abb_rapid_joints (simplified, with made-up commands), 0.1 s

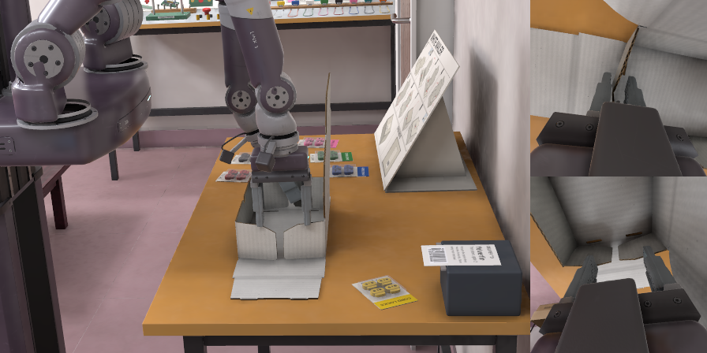R joints -10 40 22 103 1 13 -81, 418 -125 82, 1 0 -100, 100 1 1, 71. L joints -15 29 57 93 15 -24 0, 421 115 39, 42 0 -91, 0 -100 0, 24. Torso joints 774. Base. Camera 550 -1542 652, -11 94 -33, 99 9 -5
T_ROB_R: MoveAbsJ [-10.0,40.4,22.3,103.4,0.5,13.1,-80.9], v10, fine, tool0;
T_ROB_R: g_MoveTo 71.1;
T_ROB_L: MoveAbsJ [-15.4,29.3,56.7,93.3,15.3,-23.9,-0.2], v10, fine, tool0;
T_ROB_L: g_MoveTo 23.9;
Set_torso [774.5];
Set_base [0.0,0.0,0.0];

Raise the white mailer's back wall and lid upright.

T_ROB_R: MoveAbsJ [-9.9,41.5,22.4,102.7,1.3,13.1,-81.8], v50, fine, tool0;
T_ROB_R: g_MoveTo 71.5;
T_ROB_L: MoveAbsJ [-15.9,31.0,56.6,91.8,16.1,-24.5,-0.4], v80, fine, tool0;
T_ROB_L: g_MoveTo 9.9;
